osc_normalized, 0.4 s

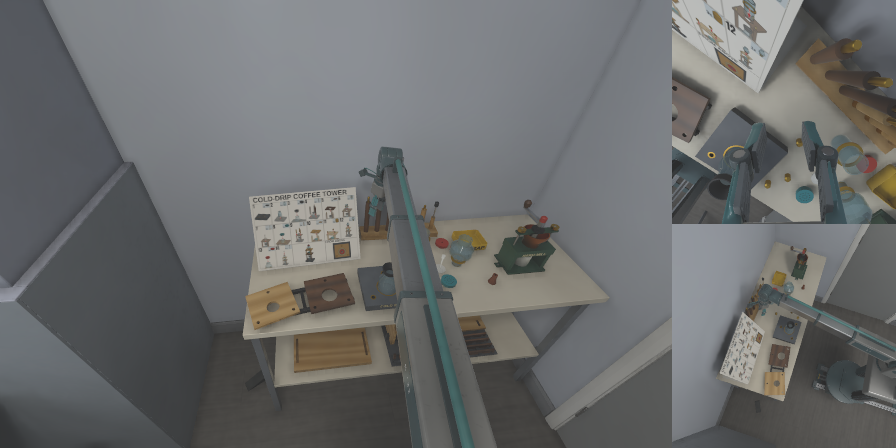R 935 -98 231, 10 9 -99, 68 -73 0, 38. Camera 40 160 921, 76 -9 -64, -11 -99 0

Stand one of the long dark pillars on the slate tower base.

[0.498, 0.027, 0.120, 0.060, -0.048, 0.133, 0.21]
